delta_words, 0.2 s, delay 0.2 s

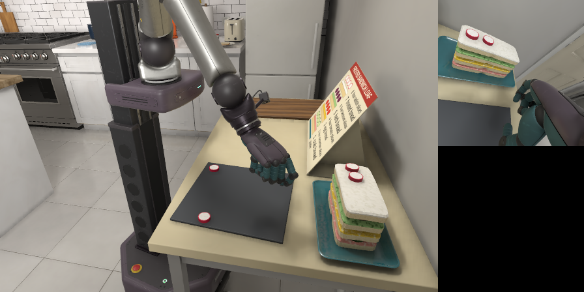R 107 407 566, 0 100 0, 73 0 -68, 27, tips 16 18 106, 16 76 108, 6 43 74, -9 40 66, -21 39 60. Base. Camera 522, -2 47 88, 100 4 0

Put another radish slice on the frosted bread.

R left 101 down 44 near 1 cw 19 close 1t500500500i500500500m500500500r500500500l500500500 B500500500
